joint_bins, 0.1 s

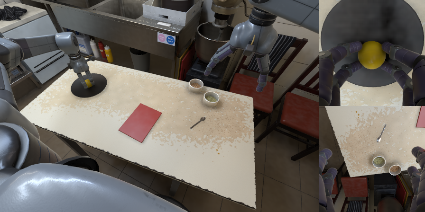R joints 100 30 -85 102 101 -98 -16, 602 -6 328, 0 0 -100, 0 100 0, 151, tips 22 -87 176, 22 87 176, -22 87 176, -22 -87 176. L joints 89 74 -123 45 -65 66 -154, 540 751 26, 0 0 -100, -50 -87 0, 37, tips 22 28 176, 22 -28 175, -22 -29 176, -22 29 175. Torso joints 640. Camera 118 35 675, 55 28 -78, 46 -89 0

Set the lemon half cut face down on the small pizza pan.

128 128 128 128 128 128 128 255 128 128 128 128 128 128 128 128 128 128 128 128 127 128 128 127 129 128 128 37 128 131 129 128 125 129 128 123 130 128 132 129 128
